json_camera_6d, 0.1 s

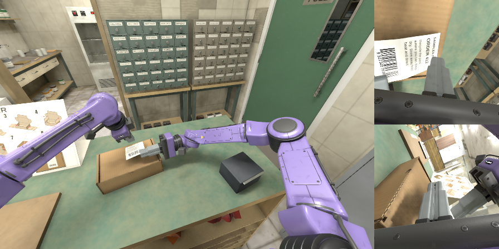R -169 111 550, -92 24 -32, -8 -89 -44, 0. L -237 60 591, 4 53 85, -40 -77 50, 0. Base. Head -25 37. Camera 537, 0 -80 -60
{"right": {"position": [-0.169, 0.111, 0.550], "rotation": [0.391, 0.381, -0.838, -0.083, -0.892, -0.444], "gripper": 0.000}, "left": {"position": [-0.237, 0.060, 0.591], "rotation": [-0.914, 0.362, -0.181, -0.403, -0.768, 0.497], "gripper": 0.000}, "base": [0.000, 0.000, 0.000], "head": [-0.439, 0.643]}

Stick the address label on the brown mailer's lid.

{"right": {"position": [-0.167, 0.130, 0.556], "rotation": [0.387, 0.382, -0.839, -0.082, -0.892, -0.444], "gripper": 0.000}, "left": {"position": [-0.227, 0.081, 0.612], "rotation": [-0.914, 0.364, -0.181, -0.404, -0.768, 0.497], "gripper": 0.000}, "base": [0.000, 0.000, 0.000], "head": [-0.438, 0.643]}
